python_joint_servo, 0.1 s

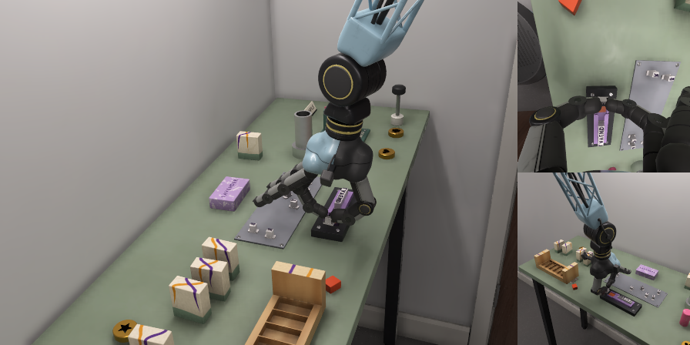R joints 22 32 -3 123 10 17 -18, 586 -232 41, 14 -4 -99, 96 -26 15, 5, tips 0 -15 158, 30 126 156, 0 13 160, -30 123 159. Torso joints 520. Camera 563 624 606, 15 -87 -48, -99 -13 -7
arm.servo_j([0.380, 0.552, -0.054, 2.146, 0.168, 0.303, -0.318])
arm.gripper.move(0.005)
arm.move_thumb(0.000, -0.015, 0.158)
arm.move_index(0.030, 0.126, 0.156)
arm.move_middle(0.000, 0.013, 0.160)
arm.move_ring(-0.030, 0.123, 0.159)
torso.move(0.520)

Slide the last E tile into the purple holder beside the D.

arm.servo_j([0.373, 0.560, -0.062, 2.130, 0.164, 0.336, -0.312])
arm.gripper.move(0.000)
arm.move_thumb(0.000, -0.011, 0.155)
arm.move_middle(0.000, 0.006, 0.157)
arm.move_ring(-0.030, 0.127, 0.155)
